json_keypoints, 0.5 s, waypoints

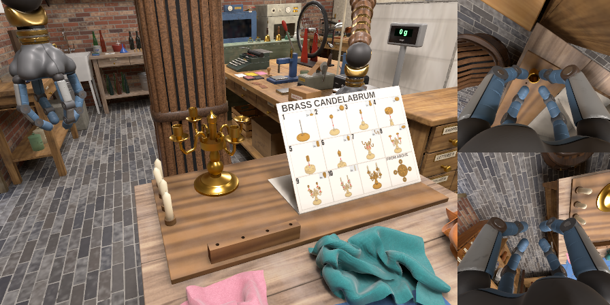R 487 -434 285, 0 0 -100, 81 58 0, 40, tips 0 -30 179, 30 0 179, 0 30 179, -30 0 179. L 439 492 74, 0 0 -100, 27 96 0, 38, tips 0 29 178, 29 0 179, 0 -29 179, -29 0 179. Base. Camera 1278 -249 515, -86 27 -44, 32 95 -4
{"right": {"points": [486.9, -433.9, 405.1, 462.3, -451.5, 285.1, 511.1, -416.4, 285.0], "thumb": [0.0, -29.8, 178.8], "index": [30.1, -0.1, 178.5], "middle": [0.0, 29.9, 178.9], "ring": [-30.0, -0.3, 179.2]}, "left": {"points": [439.0, 492.0, 194.1, 446.3, 519.7, 74.1, 430.7, 464.1, 74.2], "thumb": [0.0, 28.8, 178.4], "index": [29.1, 0.0, 178.9], "middle": [-0.1, -28.7, 178.8], "ring": [-28.5, 0.2, 178.6]}, "base": [0.0, 0.0, 0.000]}

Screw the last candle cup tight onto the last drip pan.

{"right": {"points": [487.0, -433.9, 405.0, 462.3, -451.4, 285.0, 511.3, -416.3, 284.9], "index": [30.0, 0.0, 178.6], "ring": [-29.9, -0.3, 179.2]}, "left": {"points": [437.9, 493.6, 171.1, 445.5, 521.8, 51.1, 429.9, 465.9, 51.0], "thumb": [0.0, 29.1, 178.9], "index": [29.2, 0.0, 178.8], "middle": [-0.2, -28.9, 178.7], "ring": [-28.7, 0.2, 178.7]}, "base": [0.0, 0.1, 0.000]}
